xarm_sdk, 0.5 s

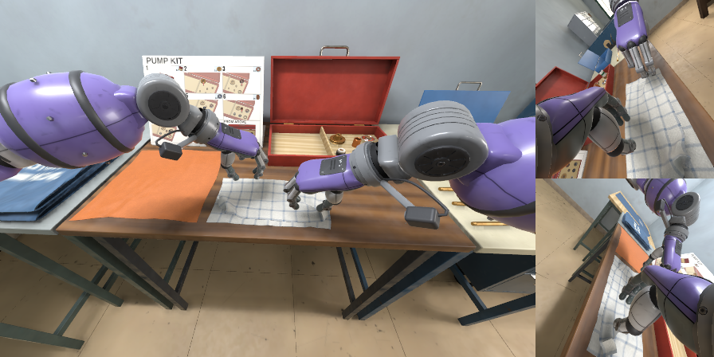R 461 -68 866, 26 1 -97, 22 97 7, 34, tips 15 22 124, 24 71 125, 6 71 125, -10 41 66. L 542 75 874, 18 -1 -98, -27 96 -6, 34, tips 15 -22 124, 24 -71 125, 6 -71 125, -10 -40 66. Base. Head 3 41. Camera 212 4 1153, 75 4 -66, 5 -100 0
right.set_servo_cartesian([460.7, -68.4, 866.3, 175.7, 14.2, 166.1])
right.set_gripper_position(302)
right.move_thumb(14.7, 22.2, 124.1)
right.move_index(24.1, 71.2, 125.4)
right.move_middle(6.5, 71.4, 125.4)
right.move_ring(-9.8, 40.5, 65.6)
left.set_servo_cartesian([542.4, 74.5, 873.6, -176.5, 9.8, -163.5])
left.set_gripper_position(301)
left.move_thumb(14.7, -22.4, 124.3)
left.move_index(23.6, -71.3, 124.9)
left.move_middle(6.2, -71.5, 125.0)
left.move_ring(-10.3, -39.9, 65.6)
base.move(0.0, 0.0, 0.0)
head.move(3.0, 41.3)

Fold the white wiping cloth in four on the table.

right.set_servo_cartesian([451.0, -8.7, 867.7, 179.9, 4.4, 181.2])
right.set_gripper_position(306)
right.move_thumb(14.8, 21.8, 124.1)
right.move_middle(6.5, 71.5, 125.3)
right.move_ring(-9.9, 41.2, 65.1)
left.set_servo_cartesian([576.5, 11.4, 866.9, -180.0, 0.2, -170.1])
left.set_gripper_position(303)
left.move_thumb(14.8, -22.2, 124.3)
left.move_index(23.6, -71.4, 124.9)
left.move_middle(6.2, -71.6, 124.9)
left.move_ring(-10.3, -40.3, 65.3)
base.move(-0.2, 0.0, 0.0)
